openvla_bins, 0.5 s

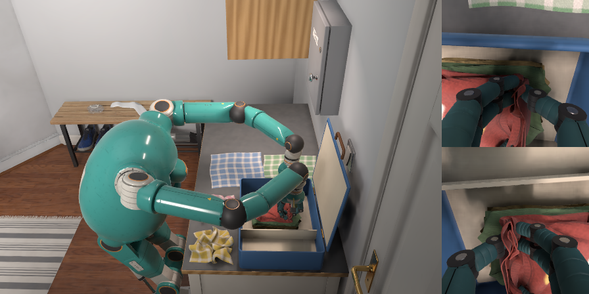R 258 259 1505, -3 73 68, -100 -6 3, 1, tips 0 -11 145, 12 7 147, -12 7 147. L 267 184 1604, -5 84 54, 100 8 -3, 0, tips 0 12 144, 12 -4 146, -12 -5 146. Base. Camera 1187, -4 -80 -59

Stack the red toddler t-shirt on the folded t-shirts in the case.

141 125 125 127 148 104 100 128 81 146 128 172 140 128 172 141 142 125 126 127 146 102 97 128 161 137 128 93 134 128 93 134 128 128 128
